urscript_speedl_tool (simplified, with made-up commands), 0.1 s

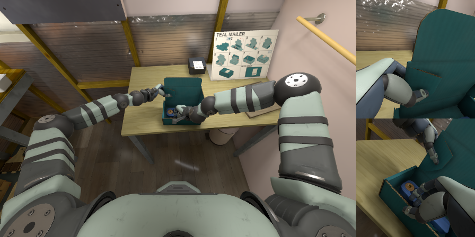R -10 583 367, -32 95 -4, -22 -4 98, 13, tips 14 26 104, 17 53 104, 1 50 104, -11 48 103. L -42 528 495, 85 52 6, 7 0 -100, 3, tips 12 -22 104, 17 -37 104, 4 -39 105, -10 -42 101. Base. Head 0 58. Camera 1521, 0 85 53, 100 0 0

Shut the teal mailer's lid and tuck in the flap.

right: speedl(in_tool([-0.058, -0.015, -0.117, 0.04, 0.19, 0.02]), a=5)
right: rq_move(151)
right: set_thumb([-0.004, -0.018, 0.000])
right: set_index([0.005, 0.013, 0.004])
right: set_middle([0.009, 0.033, 0.005])
right: set_ring([0.004, 0.009, -0.006])
left: speedl(in_tool([0.000, 0.000, 0.000, 0.00, 0.00, 0.00]), a=5)
left: rq_move(255)
left: set_thumb([0.000, 0.000, 0.000])
left: set_index([0.000, 0.000, 0.000])
left: set_middle([0.000, 0.000, 0.000])
left: set_ring([0.000, 0.000, 0.000])
set_base([0.000, 0.000, 0.00])
set_head([0.00, 0.00])
